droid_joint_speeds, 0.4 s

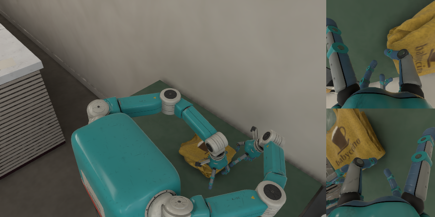R joints 77 40 -67 66 -67 74 -68, 556 -113 903, -12 52 -84, 19 -82 -54, 26, tips 0 -20 123, 95 0 110, 0 20 123, -94 0 110. L joints 95 4 -77 78 79 -84 29, 405 -122 899, 19 -3 -98, -42 90 -11, 27, tips 0 20 123, 97 0 108, 0 -20 123, -96 0 108. Torso joints 403. Base. Camera -209 -581 1929, 42 61 -67, 82 -57 -1

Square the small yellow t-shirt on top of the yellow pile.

[0.21, -0.09, -0.07, -0.18, -0.07, 0.17, 0.06, 0.79, 0.000, 0.000, 0.000, 0.000, 0.000, 0.000, 0.000, 0.000, 0.000, 0.000, 0.000, 0.000, 0.09, 0.06, 0.07, 0.21, 0.00, -0.09, 0.17, 0.79, 0.000, 0.000, 0.000, 0.000, 0.000, 0.000, 0.000, 0.000, 0.000, 0.000, 0.000, 0.000, 0.000, 0.000, 0.000, 0.000]
